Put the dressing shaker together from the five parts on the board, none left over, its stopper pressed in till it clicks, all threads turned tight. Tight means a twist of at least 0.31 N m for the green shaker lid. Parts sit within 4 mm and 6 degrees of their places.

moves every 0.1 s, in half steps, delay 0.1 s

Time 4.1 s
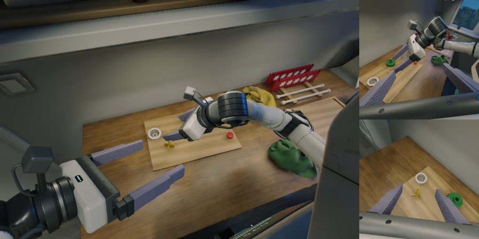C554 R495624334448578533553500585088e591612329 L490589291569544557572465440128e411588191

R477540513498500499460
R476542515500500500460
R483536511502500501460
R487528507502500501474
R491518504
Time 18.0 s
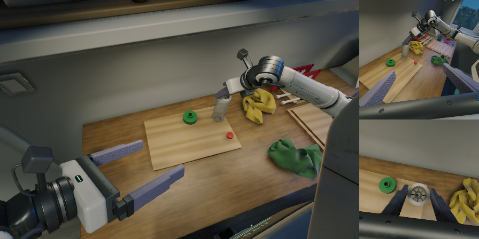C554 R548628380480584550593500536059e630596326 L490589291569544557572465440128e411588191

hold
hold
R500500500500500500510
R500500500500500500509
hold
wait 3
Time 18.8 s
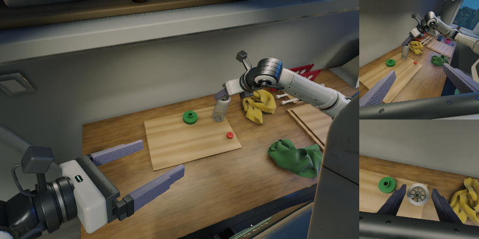C554 R548629380480584551593500536069e630597326 L490589291569544557572465440128e411588191

R500496500 L497502501
R498484499500494496500 L484512510499496502500
R494474499498486490504 L465524520497492505500
R480484499498474483500 L442540533494486512500
R467502499499464477510 L422554545491480518500
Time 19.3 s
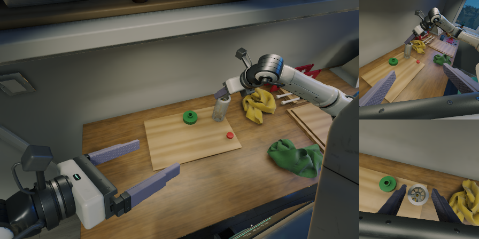C554 R548626380481585549591497541068e629595327 L486591293567546559574466442128e411588191

R459518497496446469500 L410564552488472523500
R454526497495430461507 L402568553487466525500
R455532495495418457500 L400566554488464528500
R458534494493412458506 L398566553487464529500
R460534495491410461500 L399564551490464528500
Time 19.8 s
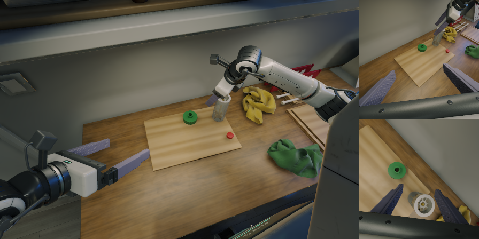C554 R537631379485592536551475583085e615592332 L462608307538564567592479467128e410592196

R460534495491408466505 L402562550491466527500
R461534493489406469500 L414554543493472521500
R461534493487404473503 L431544536496480516500
R460534495486404479500 L450532526497486510500
R458536494484408483500 L469518516
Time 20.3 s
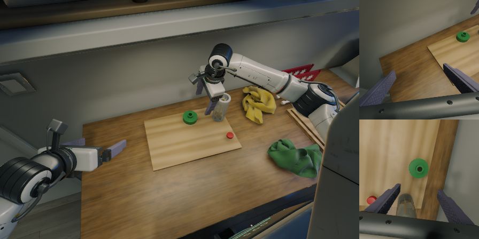C554 R526641378494598516460482590099e597589335 L437624319505574567600498495128e410597207

R460536495487418486500 L486508506499496502500
R462532496489430492500 L496502503
R470524498491450495500
R479518501495470497500
R488510501498486499500
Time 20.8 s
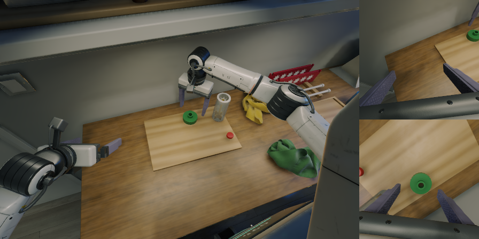C554 R515649376499600501410499543099e577589332 L433626322501575567600500499128e410598208

L500500500
hold
hold
R500516500
R501532498500500500495
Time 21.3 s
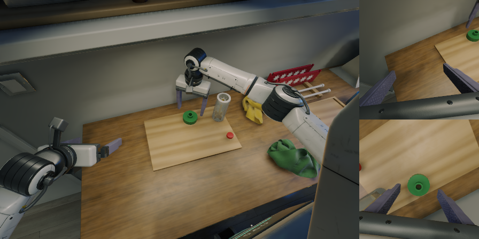C554 R514651376500600500407500538099e574589331 L433626322501574567600500499128e410598208

R503546499
R503548499500500500491
R501540498
R500530500501500498494
R500522500
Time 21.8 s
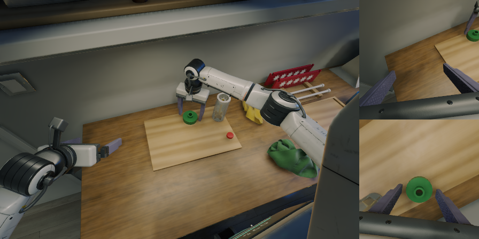C554 R514662376500600499407500538090e575594331 L433626322501575567600500499128e410598208

R500516500
hold
hold
R498500499501500503478
R500500500
